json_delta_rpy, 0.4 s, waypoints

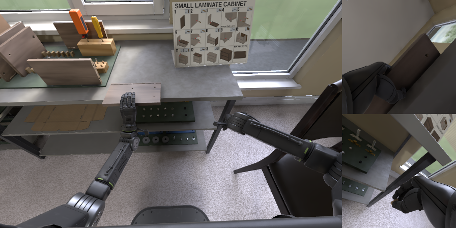R 513 -288 604, 0 1 -100, 94 -34 0, 2, tips 13 31 105, 20 46 106, 5 46 105, -8 34 54, -18 33 48. L 588 150 756, 99 1 16, 16 13 -98, 24, tips 14 -29 101, 17 -67 104, 3 -65 105, -10 -65 102, -23 -70 91. Base. Head -2 52. Camera 125 -5 1223, 62 -2 -79, -4 -100 0

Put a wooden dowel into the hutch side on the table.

{"right": {"position": {"x": 0.6, "y": 0.3, "z": -0.3}, "rotation": {"roll": 0.0, "pitch": 0.1, "yaw": 0.0}, "grip": 0.00, "thumb": {"thumb_x": 0.2, "thumb_y": 1.6, "thumb_z": -0.6}, "index": {"index_x": -0.4, "index_y": -1.2, "index_z": -0.4}, "middle": {"middle_x": 0.0, "middle_y": -0.1, "middle_z": 0.0}, "ring": {"ring_x": 0.0, "ring_y": 0.0, "ring_z": 0.1}, "little": {"little_x": 0.2, "little_y": 0.0, "little_z": 0.0}}, "left": {"position": {"x": 0.0, "y": 0.9, "z": -7.2}, "rotation": {"roll": 0.2, "pitch": 0.9, "yaw": 0.0}, "grip": 0.79, "thumb": {"thumb_x": -1.3, "thumb_y": 42.3, "thumb_z": 0.0}, "index": {"index_x": 0.1, "index_y": 2.5, "index_z": 1.0}, "middle": {"middle_x": -0.1, "middle_y": 1.1, "middle_z": 0.1}, "ring": {"ring_x": 0.0, "ring_y": 1.2, "ring_z": 0.0}, "little": {"little_x": -0.5, "little_y": 3.4, "little_z": 0.1}}, "base": {"forward": -0.1, "left": 0.0, "turn_left": 0.0}, "head": {"pan": -0.1, "tilt": 0.0}}
